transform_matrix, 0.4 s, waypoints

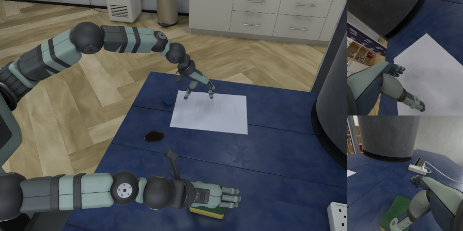R 741 57 81, 5 62 -79, 100 -2 5, 81, tips 12 -29 92, 18 107 92, 3 108 93, -11 108 90. L 631 457 55, -5 -9 -99, -92 -39 8, 81, tips 13 10 103, 18 -89 104, 3 -89 105, -11 -90 102. Camera 760 -351 726, -20 70 -69, 97 25 -2
right matrix: -0.011 0.998 0.054 0.741 0.788 -0.024 0.615 0.057 0.616 0.049 -0.786 0.081; gripper: 0.081; thumb: 0.012 -0.029 0.092; index: 0.018 0.107 0.092; middle: 0.003 0.108 0.093; ring: -0.011 0.108 0.090
left matrix: 0.399 -0.916 -0.048 0.631 -0.915 -0.393 -0.094 0.457 0.067 0.081 -0.994 0.055; gripper: 0.081; thumb: 0.013 0.010 0.103; index: 0.018 -0.089 0.104; middle: 0.003 -0.089 0.105; ring: -0.011 -0.090 0.102

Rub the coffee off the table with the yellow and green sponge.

right matrix: -0.011 0.999 0.053 0.742 0.788 -0.024 0.615 0.057 0.615 0.049 -0.787 0.048; ring: -0.011 0.108 0.091
left matrix: 0.398 -0.916 -0.048 0.634 -0.915 -0.393 -0.094 0.459 0.067 0.082 -0.994 0.026
